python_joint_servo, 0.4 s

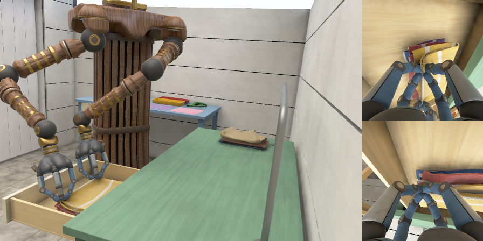R joints 99 67 -126 108 48 -41 -54, 527 -487 760, 43 13 -89, 10 98 19, 9, tips 0 -15 176, 15 -1 176, -1 13 176, -10 0 174. L joints -38 77 -127 78 65 -74 33, 387 -312 761, 43 13 -89, 10 98 19, 13, tips 0 17 176, 16 -1 175, 0 -15 175, -15 2 175. Torso joints 416. Base. Camera 1646 -663 1343, -82 52 -22, 52 85 7
right.servo_j([1.726, 1.168, -2.193, 1.893, 0.844, -0.716, -0.942])
right.gripper.move(0.009)
right.move_thumb(0.000, -0.015, 0.176)
right.move_index(0.015, -0.001, 0.176)
right.move_middle(-0.001, 0.013, 0.176)
right.move_ring(-0.010, 0.000, 0.174)
left.servo_j([-0.657, 1.352, -2.209, 1.367, 1.131, -1.284, 0.572])
left.gripper.move(0.013)
left.move_thumb(0.000, 0.017, 0.176)
left.move_index(0.016, -0.001, 0.175)
left.move_middle(0.000, -0.015, 0.175)
left.move_ring(-0.015, 0.002, 0.175)
torso.move(0.416)
base.move(0.000, 0.000, 0.000)

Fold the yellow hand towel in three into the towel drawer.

right.servo_j([1.730, 1.170, -2.196, 1.892, 0.849, -0.709, -0.948])
right.gripper.move(0.000)
right.move_thumb(0.000, -0.011, 0.173)
right.move_index(0.007, 0.000, 0.172)
right.move_middle(0.000, 0.004, 0.171)
right.move_ring(-0.005, 0.000, 0.171)
left.servo_j([-0.664, 1.350, -2.211, 1.363, 1.133, -1.285, 0.574])
left.gripper.move(0.000)
left.move_thumb(0.000, 0.013, 0.174)
left.move_index(0.010, 0.000, 0.172)
left.move_middle(0.000, -0.008, 0.171)
left.move_ring(-0.009, 0.000, 0.171)
torso.move(0.415)
base.move(0.000, 0.000, -0.001)
